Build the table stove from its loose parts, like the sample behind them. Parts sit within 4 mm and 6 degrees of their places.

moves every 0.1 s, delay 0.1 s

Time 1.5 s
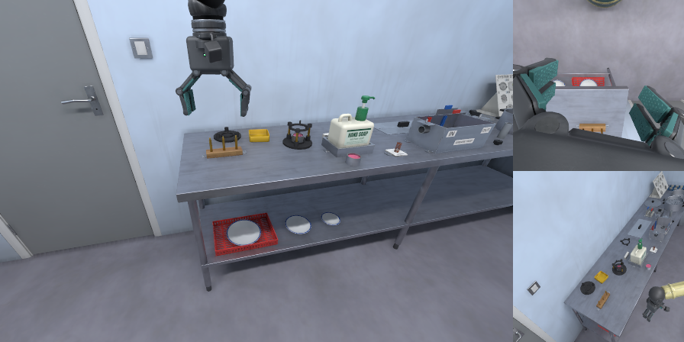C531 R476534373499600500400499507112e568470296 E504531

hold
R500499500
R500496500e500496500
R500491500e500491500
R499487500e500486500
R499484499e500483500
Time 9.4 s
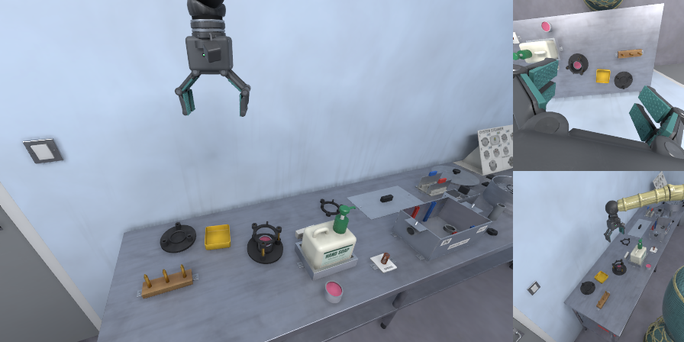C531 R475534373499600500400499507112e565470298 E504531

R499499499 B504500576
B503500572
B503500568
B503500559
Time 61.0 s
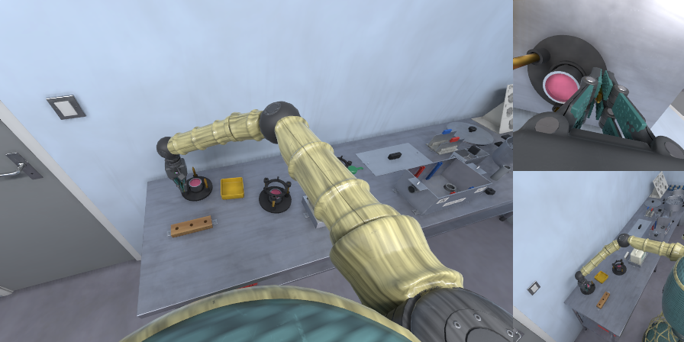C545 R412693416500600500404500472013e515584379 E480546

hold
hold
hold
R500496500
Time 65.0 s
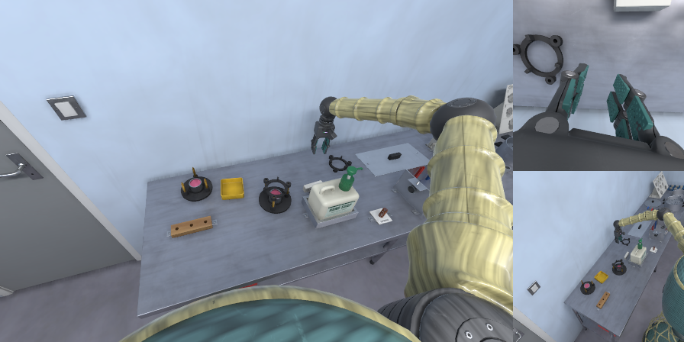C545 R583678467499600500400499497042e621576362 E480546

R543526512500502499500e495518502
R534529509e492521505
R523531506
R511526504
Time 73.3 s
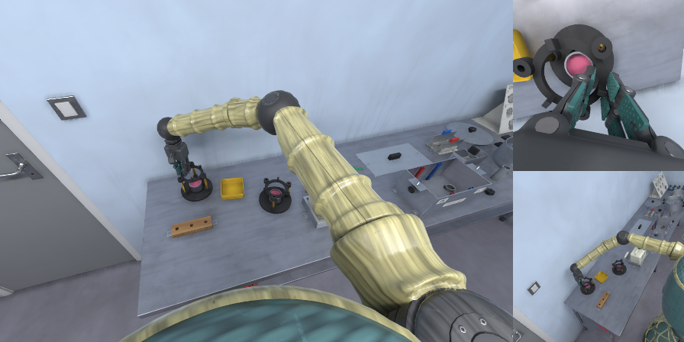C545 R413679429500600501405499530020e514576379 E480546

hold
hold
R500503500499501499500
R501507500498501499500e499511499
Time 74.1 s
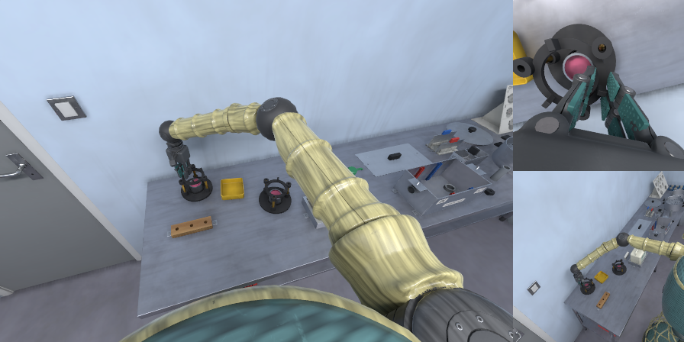C545 R414684429500600499405501531020e513581379 E480546

hold
hold
hold
R500500500500500500526
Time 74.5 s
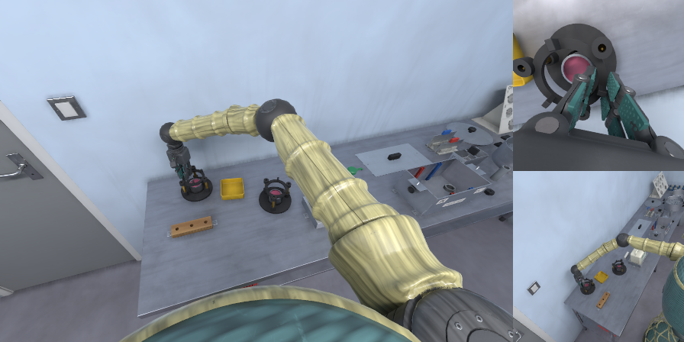C545 R414685429500600499405501531020e512582379 E480546

hold
hold
hold
hold
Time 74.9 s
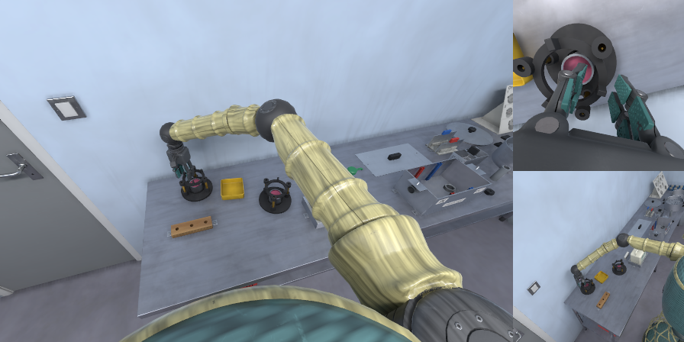C545 R414685429500600499405501531046e512582379 E480546

hold
R500495500
R500485500
R500472498
R501461495e512476503
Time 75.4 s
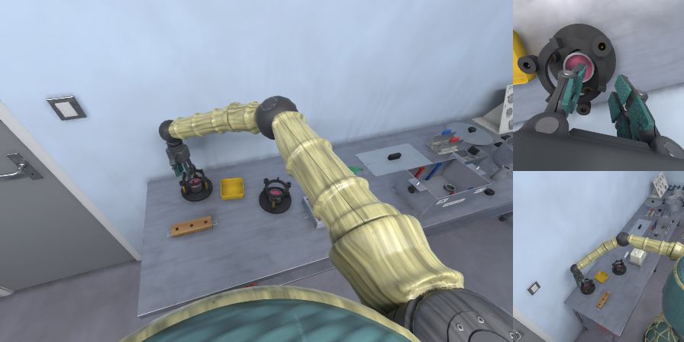C545 R414679429500600499405501531046e513577379 E480546

R503456488e516472504
R507459479e521470504
R508465473
R509473470
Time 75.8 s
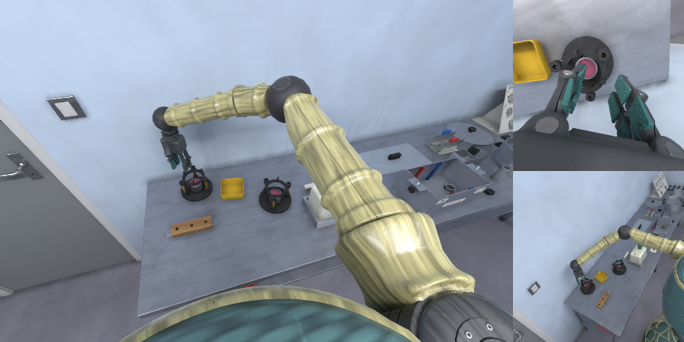C545 R416662421500600500405500531046e522564381 E480546

R507480474
R505487481499500500500
R503492488e508495501
hold
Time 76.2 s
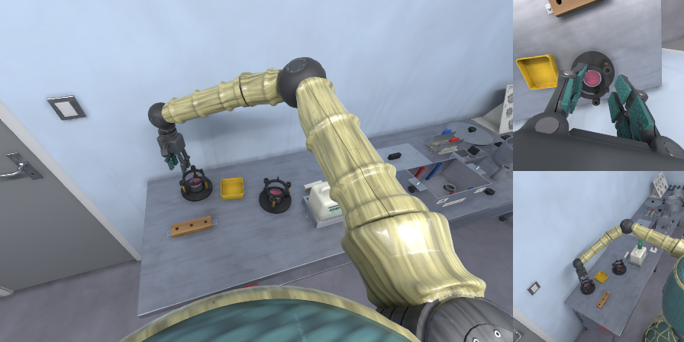C545 R418655413500600499405500530046e527557381 E480546

hold
hold
hold
hold
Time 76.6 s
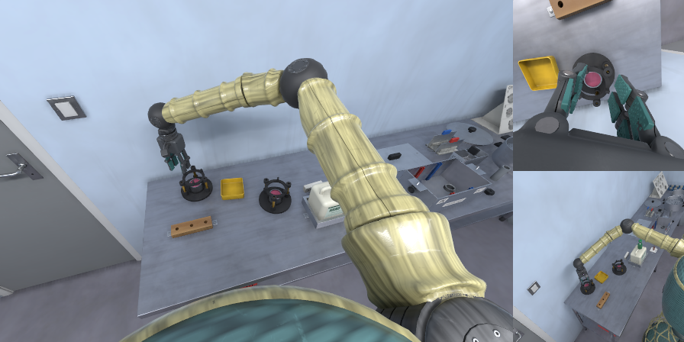C545 R419655412500600499405500531046e527558381 E480546

hold
hold
hold
hold
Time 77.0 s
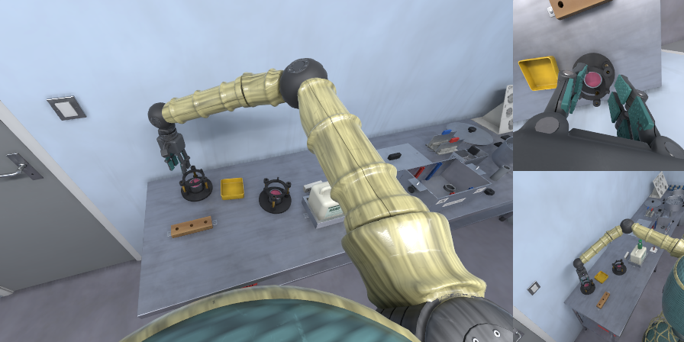C545 R419655412500600499405500531046e527558381 E480546

hold
hold
hold
hold
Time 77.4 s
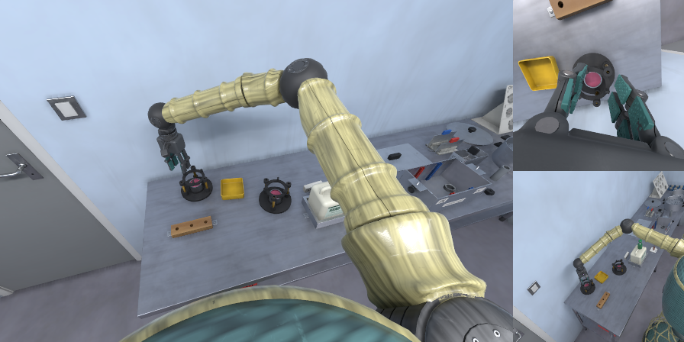C545 R419655413500600499405500531046e527558381 E480546

done
